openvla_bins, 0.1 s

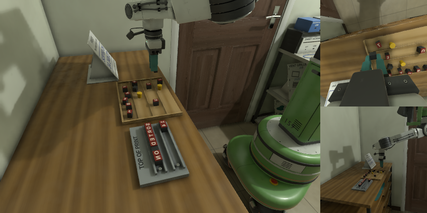R -28 -170 794, -1 81 59, 22 58 -79, 19. Base. Camera 412, 0 -81 -59

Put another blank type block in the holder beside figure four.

130 136 116 129 113 120 1 128 128 128
